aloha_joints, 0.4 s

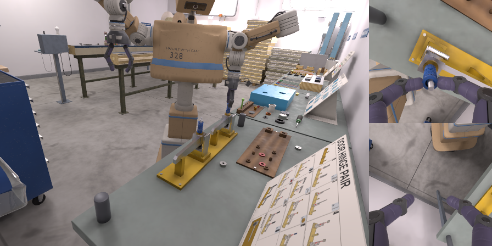R joints 142 36 -124 111 -75 37 74, 357 -291 1147, 0 0 -100, 12 99 0, 50, tips 0 -33 146, 0 33 147. L joints 115 30 -117 137 -66 4 9, 273 225 986, 0 2 -100, 100 -7 0, 16, tips 0 16 129, 0 -16 130. Torso joints 564. Base. Camera 1217 -6 1311, -91 1 -42, -2 100 8
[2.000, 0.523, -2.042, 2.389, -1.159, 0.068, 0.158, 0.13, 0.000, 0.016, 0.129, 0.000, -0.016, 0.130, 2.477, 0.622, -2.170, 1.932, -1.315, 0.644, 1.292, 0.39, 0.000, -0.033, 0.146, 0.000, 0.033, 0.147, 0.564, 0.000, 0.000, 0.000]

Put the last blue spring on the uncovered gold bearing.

[1.982, 0.522, -2.050, 2.384, -1.156, 0.044, 0.153, 0.01, 0.000, 0.012, 0.127, 0.000, -0.009, 0.128, 2.477, 0.622, -2.169, 1.932, -1.314, 0.644, 1.293, 0.39, 0.000, -0.034, 0.146, 0.000, 0.033, 0.147, 0.564, 0.000, 0.000, 0.000]
